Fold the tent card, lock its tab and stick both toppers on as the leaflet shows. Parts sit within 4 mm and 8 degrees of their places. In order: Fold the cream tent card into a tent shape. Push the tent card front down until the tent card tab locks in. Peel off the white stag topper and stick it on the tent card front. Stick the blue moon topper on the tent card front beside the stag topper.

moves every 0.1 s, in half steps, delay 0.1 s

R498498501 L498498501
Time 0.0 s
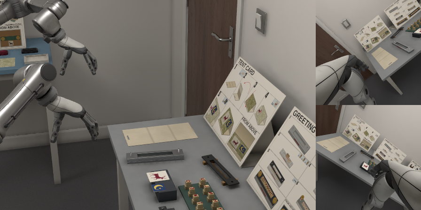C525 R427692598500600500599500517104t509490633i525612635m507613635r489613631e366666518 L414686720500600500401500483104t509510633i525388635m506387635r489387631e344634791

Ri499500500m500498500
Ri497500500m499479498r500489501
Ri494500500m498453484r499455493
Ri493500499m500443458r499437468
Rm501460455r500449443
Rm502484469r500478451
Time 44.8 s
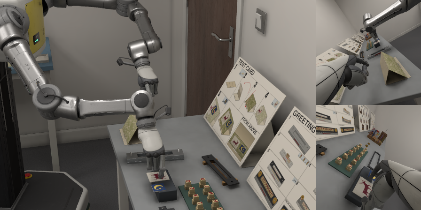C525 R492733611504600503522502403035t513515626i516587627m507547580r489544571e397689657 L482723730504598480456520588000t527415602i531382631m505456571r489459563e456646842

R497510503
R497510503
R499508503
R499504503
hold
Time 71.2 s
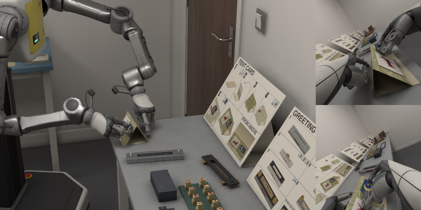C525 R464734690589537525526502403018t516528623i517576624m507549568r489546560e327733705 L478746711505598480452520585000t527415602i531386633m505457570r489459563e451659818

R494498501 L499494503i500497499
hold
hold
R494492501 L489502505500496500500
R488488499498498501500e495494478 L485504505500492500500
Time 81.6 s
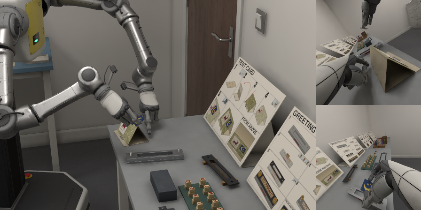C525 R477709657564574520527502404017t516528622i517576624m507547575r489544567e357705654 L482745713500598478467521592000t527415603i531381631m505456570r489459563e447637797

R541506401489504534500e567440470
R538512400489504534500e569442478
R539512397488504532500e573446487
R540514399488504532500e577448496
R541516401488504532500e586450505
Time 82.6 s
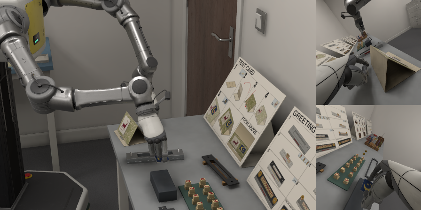C525 R496718606513599502521499402017t516528622i517576624m507547575r489544567e396678649 L482745713500598478467521592000t527415603i531381631m505456570r489459563e447636797

R499568498t502505499
R498556505t502505499
R498540505t502505499
R497526503t502505499
R497520503t502504499i500496498
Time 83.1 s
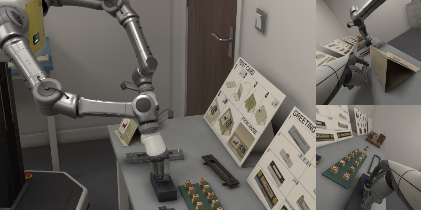C525 R497733603512599500521498402017t516528622i517576624m507547575r489544567e398682653 L482745713500598478467521592000t527415603i531381631m505456570r489459563e447636797

R497510503t501501500i500499500
Rt500499500i500501500
hold
Rt500498500i500501500
Ri500502500
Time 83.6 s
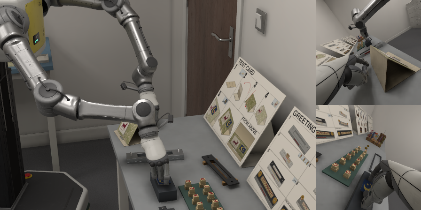C525 R497736603512599500521498402018t516528623i517576624m507547575r489544567e398684654 L482745713500598478467521592000t527415603i531381631m505456570r489459563e447636797

Rt500496500i500504500
Rt499495500i500503500
Ri500501500
hold
hold
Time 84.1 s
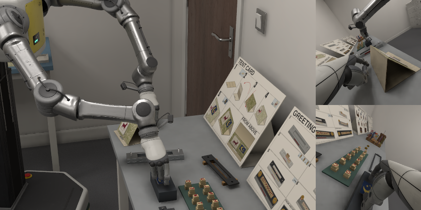C525 R497736603512599500521497402025t515523623i517580624m507547575r489544567e398684654 L482745713500598478467521592000t527415603i531381631m505456570r489459563e447636797

hold
hold
R499490503
R499482503i500499499m500500505r500499504
R499482503501500506500t500504499i500496498m500500504
R499486503501500513500t501507499i501493498m501500500r499500500
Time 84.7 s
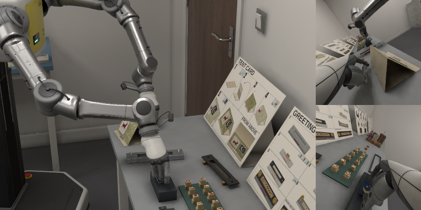C525 R497734603512599500521498402025t515522622i517579623m507547578r489543569e398683654 L482745713500598478467521592000t527415603i531381631m505456570r489459563e447636797

R500488504501500517500t501510498i501491498m500500496r500500497
R499488503500500515500t500498500i500502501m500500502r500500501
R499492503500500511500i499503501
Rt499496500i499504501
Rt500497501i500502501
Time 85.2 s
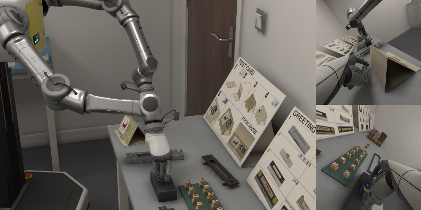C525 R497733603500600501521501402021t515524622i517577623m507547580r489543571e405679657 L482745713500598478467521592000t527415603i531381631m505456570r489459563e447636797

hold
Ri500499500
hold
R495496504
Rt500501500
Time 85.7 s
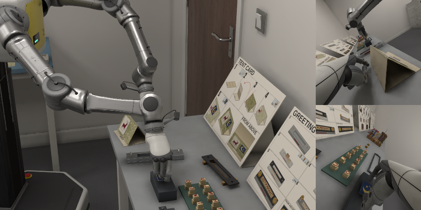C525 R497733603500600501521501402024t515522623i517578624m507547581r489543571e405679657 L482745713500598478467521592000t527415603i531381631m505456570r489459563e447636797

R495494502
hold
R497496503t500501500
Rt500501499
R497502503497500499500t500501499
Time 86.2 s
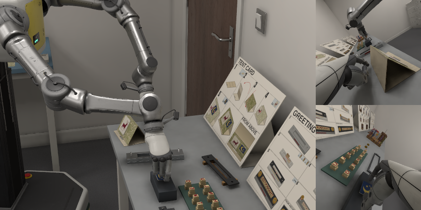C525 R497733603500600501521501402023t515523623i517577624m507547581r489543571e405679657 L482745713500598478467521592000t527415603i531381631m505456570r489459563e447636797

R497508503495500498500t500501499
R497514503
R497514503497500499500
R497510503
R496508502
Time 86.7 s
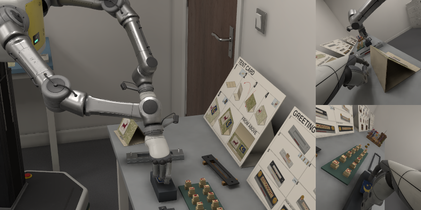C525 R497736604501600499521498402022t515524622i517577624m507547581r489543571e405681657 L482745713500598478467521592000t527415603i531381631m505456570r489459563e447636797

Rt500497501i500503500
R497500499
R499498498t499496500i499504500
R499498498t499494501i499505500
R498496496i499503500
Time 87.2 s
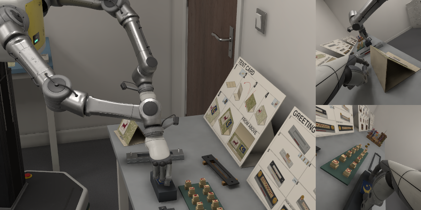C525 R497737603501600499521498402026t515522622i517580623m507547581r489543571e405681658 L482744713500598478467521592000t527415603i531381631m505456570r489459563e447636797

R499494498t499493503i500505502
R497492499i500502502
R498492501t498492505i500503504
R498492501t499493503
R498494501t498491504i500504504
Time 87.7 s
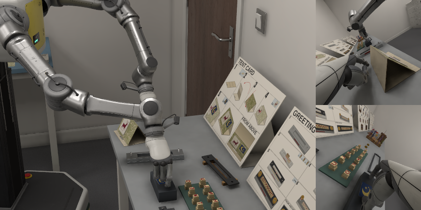C525 R497735602501600499521498402035t514516626i516586627m507547581r489543571e406680658 L482745713500598478467521592000t527415603i531381631m505456570r489459563e447636797

R498494501t498491502i500502502
R498494501t498489503i500504504
Rt498490501
Rt499493499
R496498506
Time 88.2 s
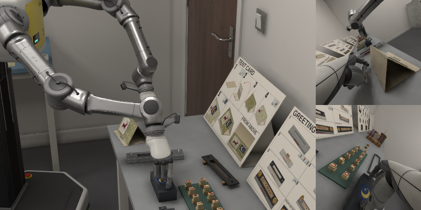C525 R498735601501600499521499402047t512506630i516592632m507547581r489543571e407679658 L482745713500598478467521592000t527415603i531381631m505456570r489459563e447636797

R495494509t499496500
R496490511t500504502
R495482509t501507503i500499500
R494476507
R495474504
